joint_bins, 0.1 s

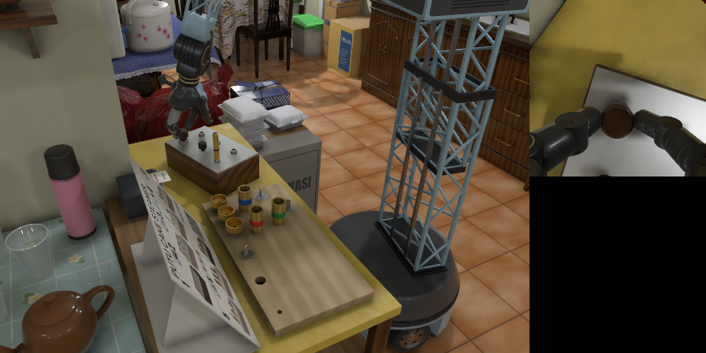R joints -1 68 0 93 121 -16 12, 778 -50 944, 18 -23 -96, -70 -71 4, 28, tips 0 -27 175, 30 95 176, 0 25 178, -30 101 174. Torso joints 848. Camera 828 1239 1595, -20 -81 -55, -97 24 -1

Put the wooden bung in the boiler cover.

128 129 128 127 128 128 128 23 128 128 128 128 128 128 128 128 128 128 128 128 128
